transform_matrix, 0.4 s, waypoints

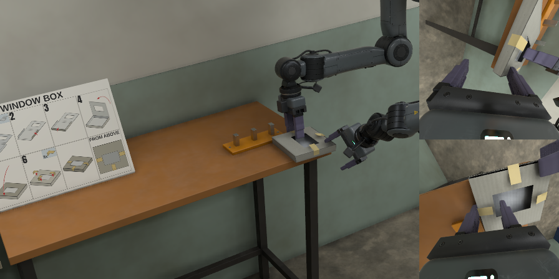R 415 -252 828, 3 17 -99, 13 98 17, 47. L 364 -105 798, 13 -74 -66, 11 -65 75, 87. Base. Camera 1454 1162 1709, -41 -79 -45, -86 50 -9
right matrix: -0.991 0.130 0.028 0.415 0.133 0.977 0.165 -0.252 -0.006 0.168 -0.986 0.828; gripper: 0.047
left matrix: 0.986 0.110 0.128 0.364 0.169 -0.647 -0.743 -0.105 0.001 0.754 -0.657 0.798; gripper: 0.087
base: 0.000 0.000 0.000

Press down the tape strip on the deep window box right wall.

right matrix: -0.991 0.131 0.028 0.414 0.134 0.977 0.169 -0.257 -0.005 0.171 -0.985 0.829; gripper: 0.046
left matrix: 0.986 0.114 0.124 0.363 0.168 -0.661 -0.731 -0.104 -0.001 0.742 -0.671 0.793; gripper: 0.086
